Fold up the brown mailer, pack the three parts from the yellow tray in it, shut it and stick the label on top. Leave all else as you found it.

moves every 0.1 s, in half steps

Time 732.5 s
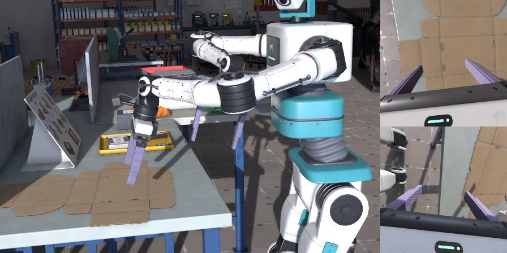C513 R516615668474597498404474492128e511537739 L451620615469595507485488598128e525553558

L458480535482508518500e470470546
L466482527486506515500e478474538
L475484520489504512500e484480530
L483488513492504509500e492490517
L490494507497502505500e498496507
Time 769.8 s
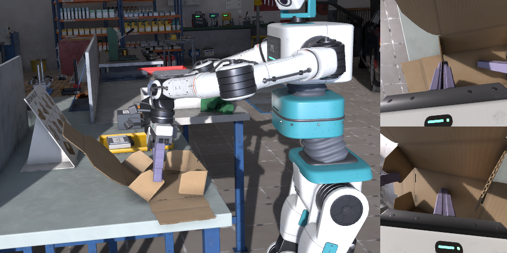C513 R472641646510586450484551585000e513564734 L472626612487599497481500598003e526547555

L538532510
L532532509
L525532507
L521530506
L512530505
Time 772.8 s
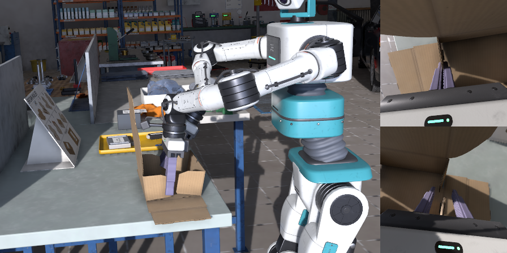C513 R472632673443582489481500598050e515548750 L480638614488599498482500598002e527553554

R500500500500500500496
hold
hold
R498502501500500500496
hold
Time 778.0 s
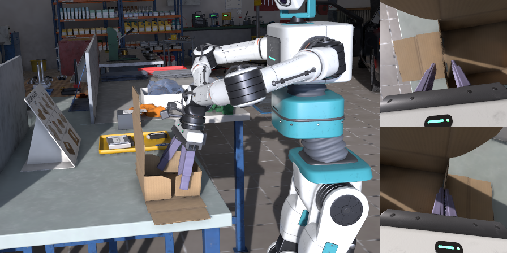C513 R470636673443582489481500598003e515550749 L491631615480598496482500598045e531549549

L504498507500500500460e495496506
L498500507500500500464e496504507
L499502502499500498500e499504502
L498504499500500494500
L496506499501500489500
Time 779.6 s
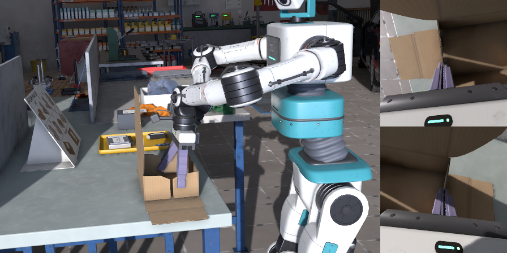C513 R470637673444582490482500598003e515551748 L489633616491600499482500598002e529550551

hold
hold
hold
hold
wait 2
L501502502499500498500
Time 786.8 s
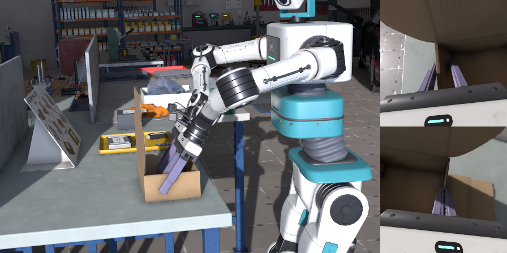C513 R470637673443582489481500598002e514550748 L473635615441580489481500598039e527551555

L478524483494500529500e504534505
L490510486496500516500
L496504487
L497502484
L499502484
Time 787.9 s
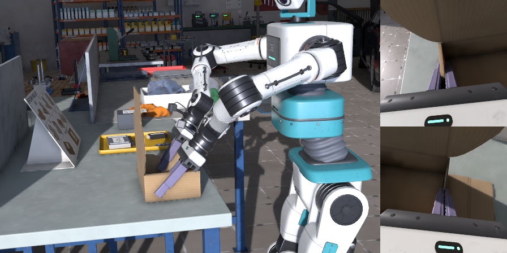C513 R470637673443581489481500598002e514550748 L471637613431572487482500598009e528556554

L501512496495496526500
L503518497495498520500
R500500500500500500500 L501522498496500516500
L503528497496498516500e497530520
L505532496495498518500
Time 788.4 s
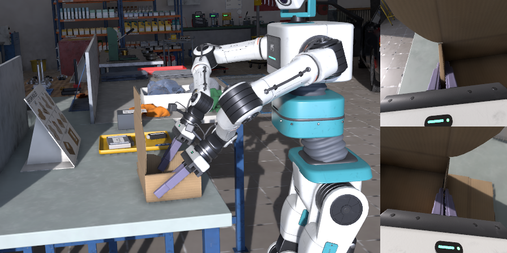C513 R470637673443582489481500598003e514550748 L470637612422561485481499598010e528560556

L505536496495500520500
L505540496
hold
L507542494495498518500
hold
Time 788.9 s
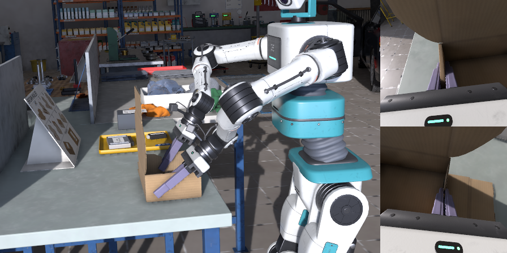C513 R471637673443582489481500598003e515550748 L470637613421560486482499598010e528561556

hold
hold
R493500498500500500490 L507532494495496518490
R493500498500500500515 L505522496494498516500
L502512499496500509500
R500496500 L499502502501500502500
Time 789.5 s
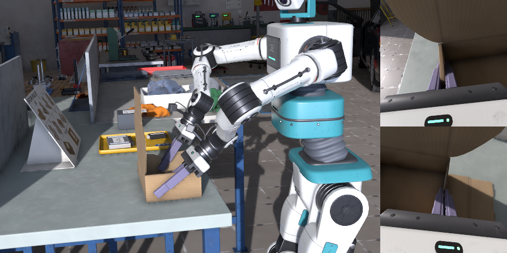C513 R471637673444582489481500598003e514550749 L470637613422560485481499598009e528561556

R516472504 L499500504
R533444507498500499500 L498498501
R537424512488498489500e521446552 L500500500501500502500
R528418519479494477500 Le498496501
R516426539473492472500
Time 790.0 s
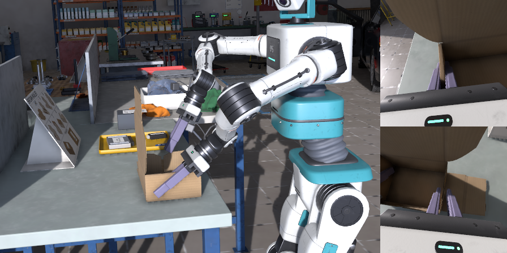C513 R478619677453586478479513597018e519540760 L470636613421560486481499598009e528560556

R502442564473494472482
R486470581471494473500
R472492589471494473500
R469512594471494473500
R471526594471492473500
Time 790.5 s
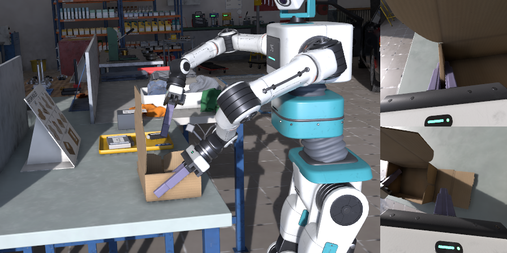C513 R472615701478586453481543588000e540538781 L470636613422560486481499598009e528560557

R474536589472492475500 L499500498505500503500
R478544583472492477500 L499500498509500504500
R480552581477494480500 L499500498509500504500
R480558573483496484500 L499500498509502504500
R486574546490498493500 L499500498509500504500
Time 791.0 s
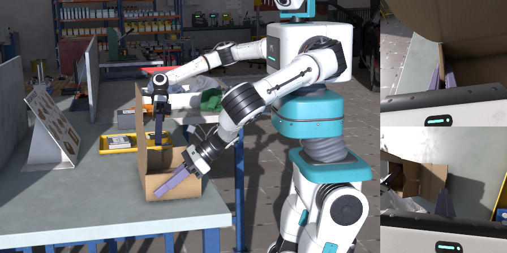C513 R466629722497576435487564575000e538550779 L470636612420560490482491598009e530560553

R495584512498500499500e478538475 L499502498509500502500
R504562465
R508526435
R508498450 L500500500496500501500
R503484480 L501500502492500500500
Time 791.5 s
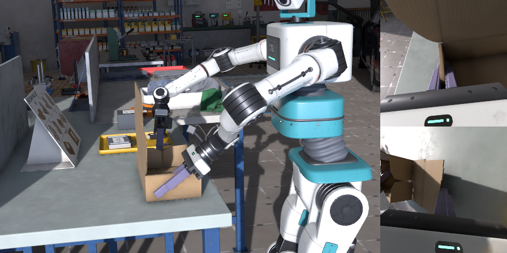C513 R468638713497576435487564575000e535556775 L470636612421560491482491598009e531560552

R500472492 L499500502490500501500
R500464487 L499500504490500501500
R503454480 L499500502492500500500
R505448474e502470508 L499502502494500500500
R506442465
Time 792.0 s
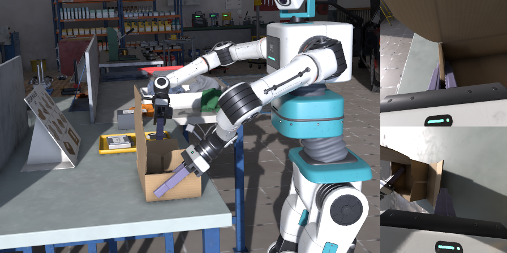C513 R469627708497576435487564576000e536550778 L470636613422561486481498598009e528560556

R505442461
R503464474
R502488491
hold
hold
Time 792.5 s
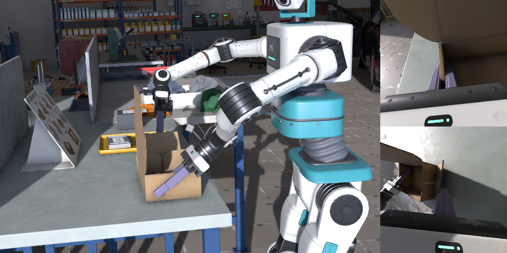C513 R469620703497576435487564576000e536547778 L470636613422561486481498598009e528560556

R503484480500500500522
R505468461500500500540
R507468446
R510478441499500498540
R511488436499500498534e478488481
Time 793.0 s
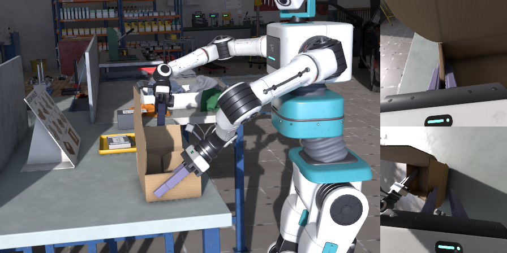C513 R471614693497576435487564576034e534544777 L470637613422561485481499598009e528560556

R509494437e480488483
R509502439e477494480
R508512443
R508518450
R507526458
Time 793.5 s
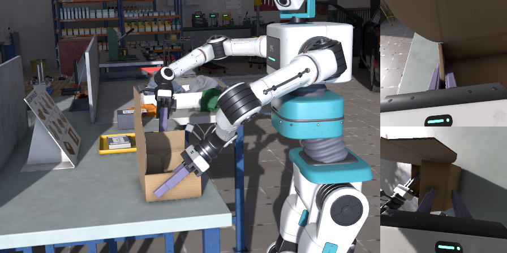C513 R474616676497576435487564575046e528543771 L470637613422561485481499598009e528561556

R503532468507500502500
R500536477518500503500
R499530484526498505500
R499522488535500504495
R500518494541500505500e461442436
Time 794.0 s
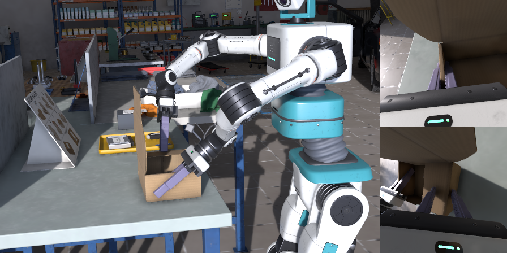C513 R474623671494588453485546588046e521539761 L470637613422561485481499598009e528561556

R499518498544500508500e462440428 L498498501501502504500
R491522498543504519500e467444422
R480526497538506529497
R471528500530506539500e480480437 L499498502
R467534501522506546500e483524463
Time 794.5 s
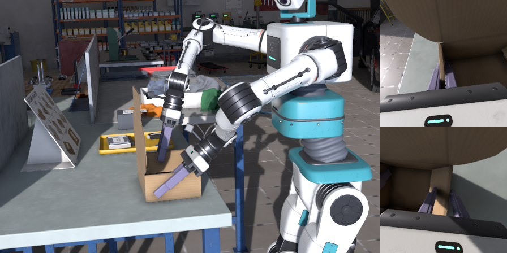C513 R470628670469594486483509598039e513526742 L470637613422561485481500598009e528560556

R461538501514504548500e485550477
R458536500508502548500e488558479
R461534501501502546500e493564492 Le505504494
R466530506497502538461e500570508 Le500496500
R478518511497500524500
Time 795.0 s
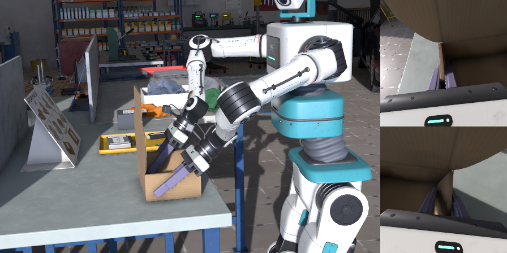C513 R461637670435576489483500599037e510541738 L470636613422561486481499598009e528560557

R489508512500500513500
R492502515
R495502510
R497500503
hold
hold
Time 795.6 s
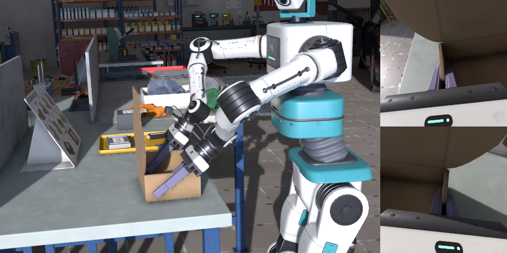C513 R460637672433573487482500598009e511544741 L470636612422561485481499598009e528560556

R494502500498502507508
R493504496498500515500e505534509
R491508496496500522500e510558514
R491512498496502528500
R498516501497502524500
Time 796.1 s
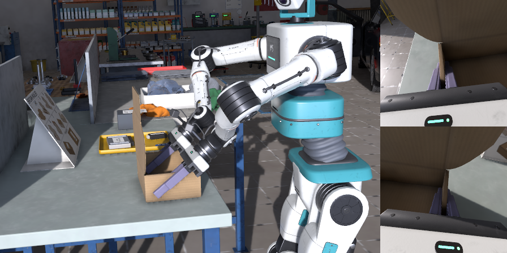C513 R458637671423562485481500598010e512551743 L470637612422561485481499598009e528560556

R504522501497502518500
R504530501496502516500
R507534502497502518500
R507538502497502520500
R507542502
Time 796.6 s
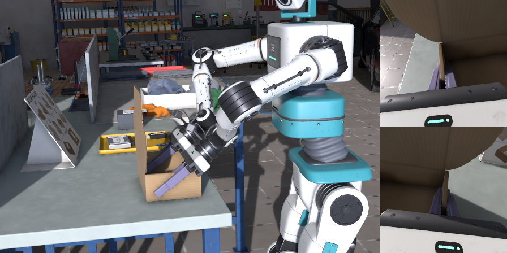C513 R458636671420559484481500598010e513554743 L471636612422560485480500598009e528560557

R507546504496502516500
hold
R509548504 L495502506
hold
R510548505498504513500
L494502508
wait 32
R507536504498504513514 L495502506501504502515
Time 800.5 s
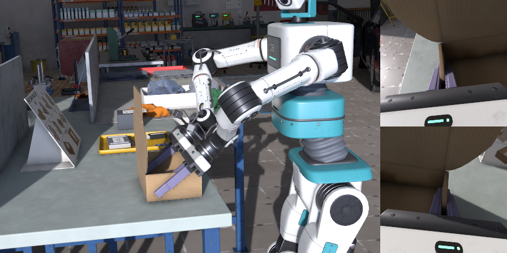C513 R458636670420558484480500598010e513554743 L471636612422560484480500598009e528560557

R505524503 L497500505
R502512501498502509500 L499500502501502502500
R500496500501500502500e497490497 L502494501501500498500
R506470505504500484500 L510476499503500480500
R517448508507502467500 L517452501505500461500
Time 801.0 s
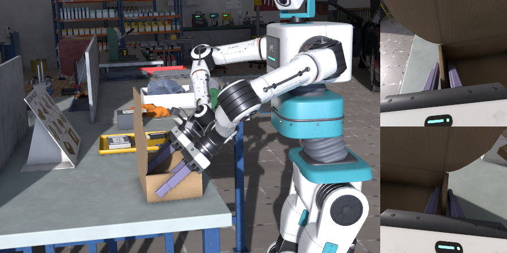C513 R459634671426566485480500598024e512548744 L472634612426566485480500598024e528557555

R525442507510502455500 L521442502507500452500
R529442506511502451500 L522442504509502452500e506424477
R528440504508502450500 L522442504510502449500
R529440506506500450500 L526440505509502452516
R516450527505492467500e516454518 L550440494506504463500
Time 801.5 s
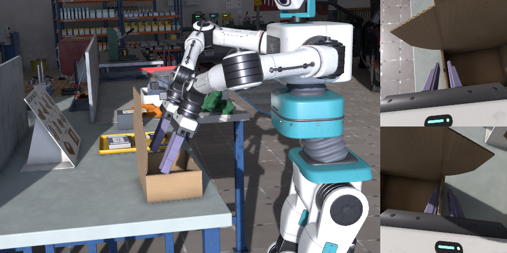C513 R466618673461592493482500598024e513527744 L478617613462592493482500598024e530539550

R499464552504482484500 L573444479503508474500
R490484580504466491500 L589458468502510477500
R487498598505452490516 L595470462502510477500
R484508611507444490500 L595478460502508477500e553486453
R487508618509438489500 L593480460502508477500
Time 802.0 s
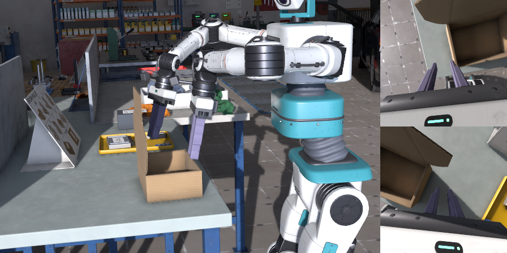C513 R464614696476596487449499586024e523526762 L502606605483599498490500600040e542533538

R486508625512434490500e535520550 L586488467501508481500
R486508629512430490500e530522539 L580498473500506485500
R485506636514428492500e521532529 L563502480501504489500
R485504642516424491500e511528516 L532502489
R482502647519422492500e503512503
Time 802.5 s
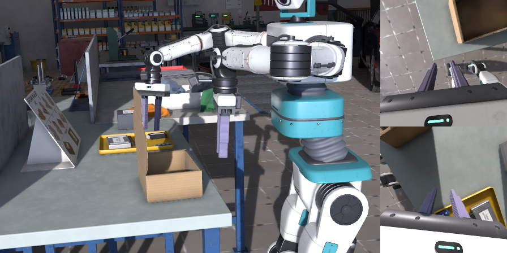C513 R459615733494599488407498536040e530533772 L520604599494600500495500600040e553533530

R481500641517424495500e494506495
R480500631516432497500e491506492
R480500616515442500500
R480506602511456501500
R478518583506476500500
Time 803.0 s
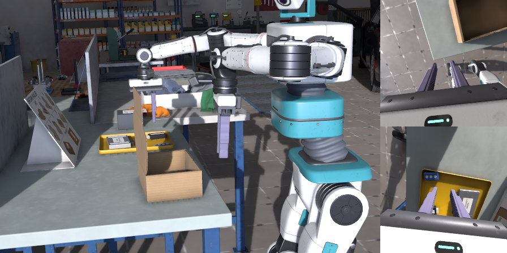C513 R454615767500600498402500478040e528536770 L520604599494600500495500600040e553533530

R482524559
R489516528
hold
hold
R499500498502500501500
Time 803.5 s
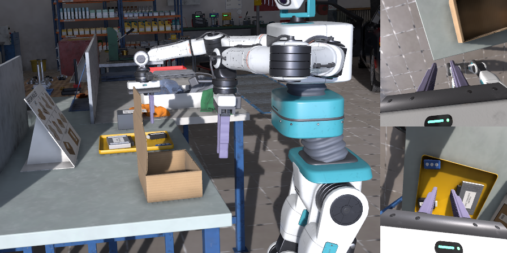C513 R452619775501600499403500475040e525540767 L520604599494600500495500600040e553533530

hold
hold
B503500500
B513500499
R498502501 B528500497
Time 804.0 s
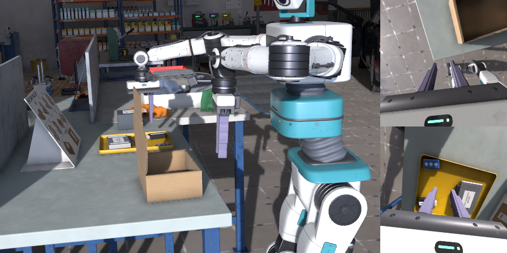C513 R450618774500600500403500475040e523539768 L518604599494600500495500600040e551533530

B543500496
B551500495
B552500495
B546500495
B535500496
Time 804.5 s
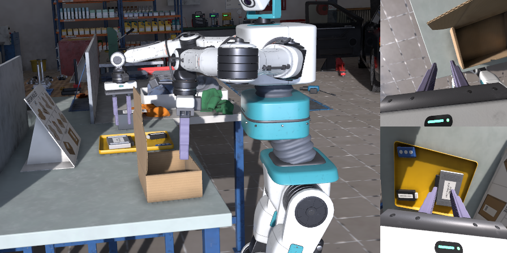C513 R426619776500600500403500477040e500539768 L490605599495600500497500600040e523533530

B519500498
hold
hold
hold
hold
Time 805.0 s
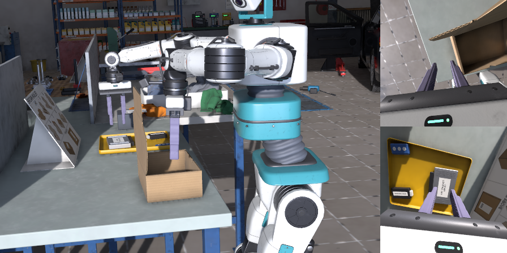C513 R422619777500600500403500477040e495539768 L486604600494600500498500600040e518533530

hold
hold
hold
R503500503500500500540
R504500507500502500540
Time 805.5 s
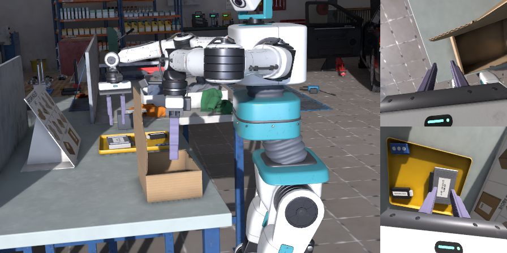C513 R422619777500600500403500477040e496539768 L486605600495600500498500600040e518533530

R504500507500502500540
R502500501500500500540
R500500500500500500540
R498500501500500500540
R499500498500500500540
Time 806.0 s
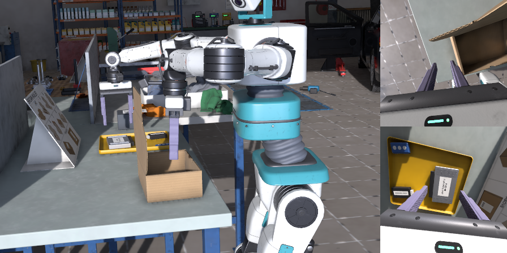C513 R422619778500600500402500478106e496539769 L486605600494600500497500600040e518533530

R501500498500500500522
hold
hold
hold
R502534506
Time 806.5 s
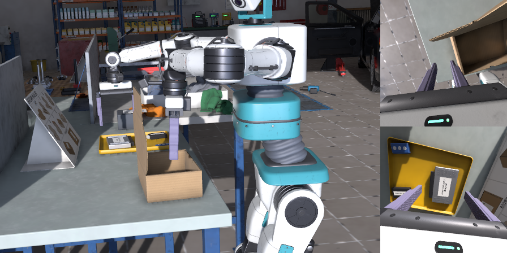C513 R422619778500600500402500478128e496539769 L486605600494600500497500600040e518533530

R503570512
R502584508
R501578504
R500558500
R500536500
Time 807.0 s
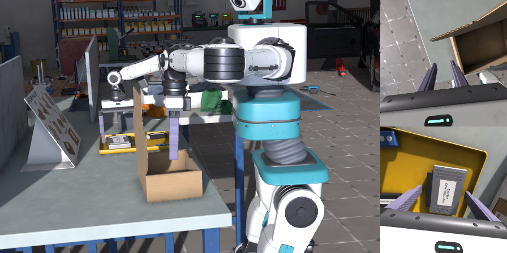C513 R423639779500600500402500478128e494550766 L486605600494600500498500600040e518533530

R498518501
R501506502
hold
R500498500500500500460
R500500500500500500460
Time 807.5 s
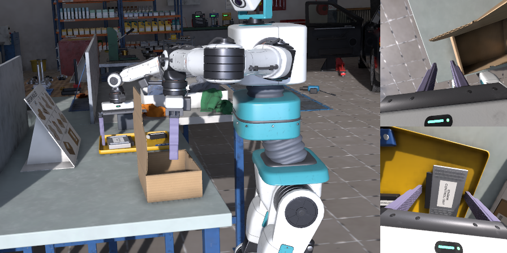C513 R423640779500600500402500478128e494551765 L486605600494600500497500600040e518533530

R500500500500500500460
R501500502500500500460
R501500502500500500460
R500500500500500500490
R500498500500500500490
R500488500500500500490
R500474500
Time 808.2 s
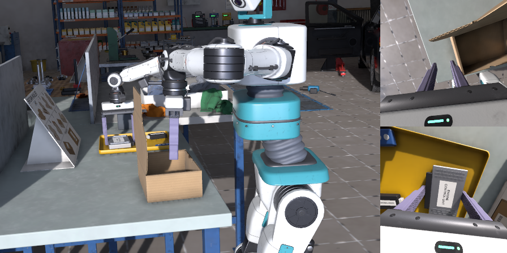C513 R423640779500600500402500478105e494551765 L486605600495600500498500600040e518533530

R498448501e506468513
R499432498e509458516
R500450500
hold
hold
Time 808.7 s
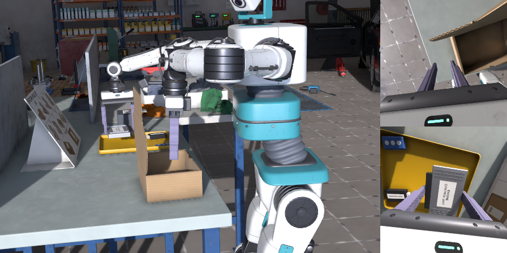C513 R423629779500600500402500478105e495544768 L486605600495600500498500600040e518533530

hold
R516482468
R536470437
R547472424
R551482418
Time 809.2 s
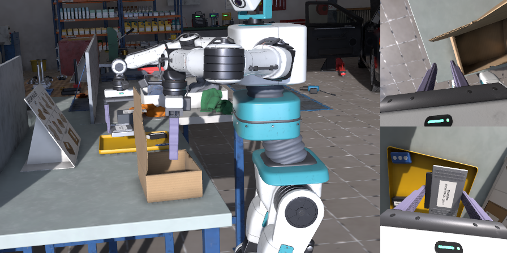C513 R429625769499600501402500478105e502540775 L486604600494600500498500600040e518533530

R555490411e532478524
R558490406
R563488400
R567486395498502499500
R569484388
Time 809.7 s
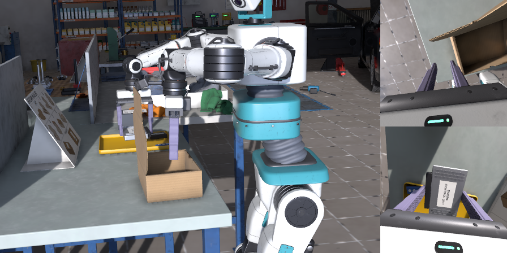C513 R446622743499600500402499479105e509536780 L486605600495600500497500600040e518533530

R570484384e489486491
R571480379e475482480
R572476377e464484469
R572472375499500498500e455484461
R566468375e444480443
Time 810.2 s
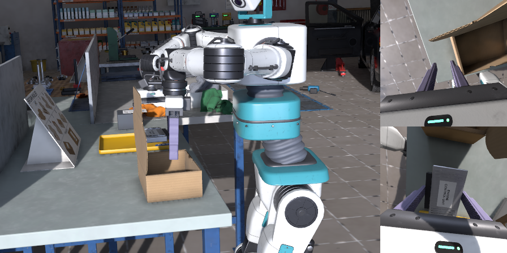C513 R464618714500600500402500479105e502532774 L486605600495600500498500600040e518533530

R559466374e438476431
R552466377499502498500e436476417
R541468378e438476403
R531470378498500501500e446480399
R520478384e454490399
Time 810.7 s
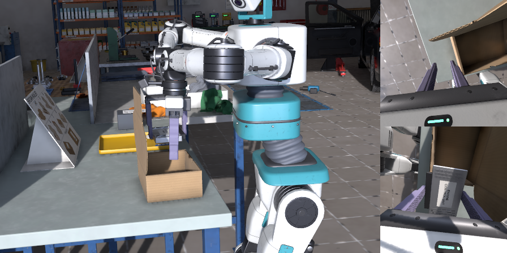C513 R479609677500600501402500480105e485526750 L486605600495600500497500600040e518533530

R514486390e462496399
R507498396e471500400
R502508401e479506406
R500526413e486516415
R498538430e491524432
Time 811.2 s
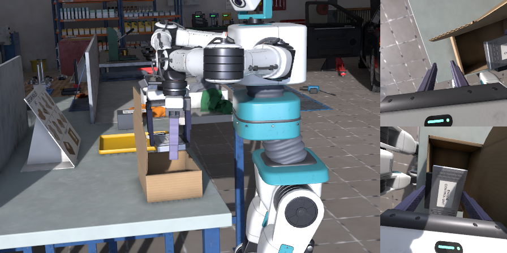C513 R481610649500600501402500480105e478527722 L486605600495600500497500600040e518533530

R497526461e496518464
R497506488e499506490
Re500500500
hold
hold
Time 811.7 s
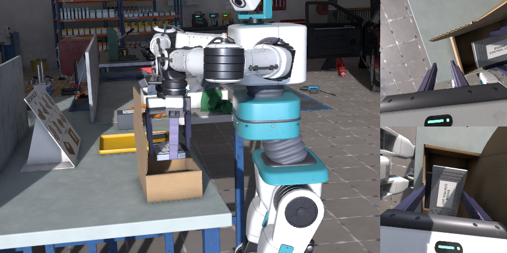C513 R481614644500600500402500480105e477529717 L486605600494600500498500600040e518533530

hold
R496528501
R492558500
R492568500
R492566500e498536492
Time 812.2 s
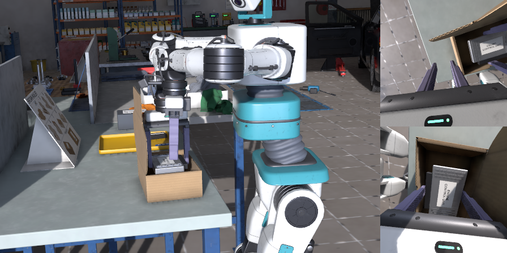C513 R480624644500600500402500480105e477536716 L486605600495600500497500600040e518533530

R494566500e499532490
R496564499e500532487
R498548501
R500532500500500500513
R500516500
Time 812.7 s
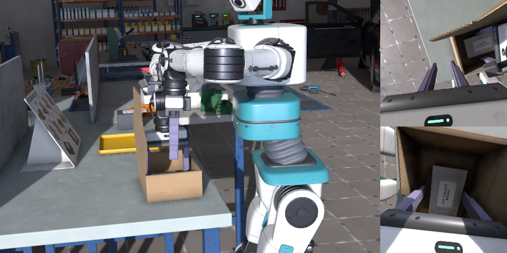C513 R478640644500600500402500480105e477544714 L486604600494600500498500600040e518533530

hold
hold
hold
hold
R502496499
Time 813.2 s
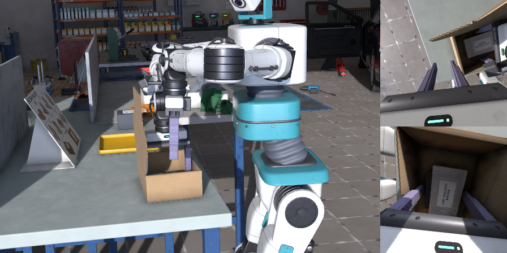C513 R478640644500600500402500480118e477544714 L486605600494600500497500600040e518533530

R500476500
R500452500
R504436501
R505428503e501452510
R507424502
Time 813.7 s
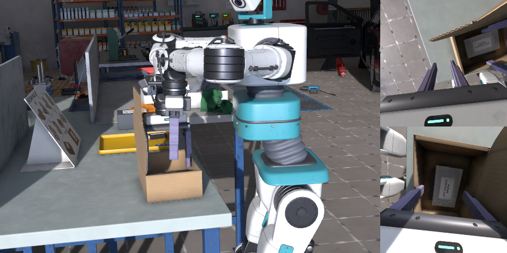C513 R479627644500600500402500480118e477536716 L486605600494600500498500600040e518533530

R508426506
R515442531500502500500
R522458560500506500500
R520474582502514499500
R514486592502524499500
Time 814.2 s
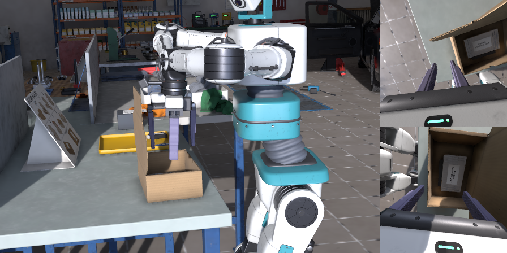C513 R484612659499600500401499488118e478528729 L486605600494600500498500600040e518533530

R508492600502528499500e526484597
R502492606501530498500e536488602
R493494612501532498500e548492607
R489496618502534499460
R483494622502534501460
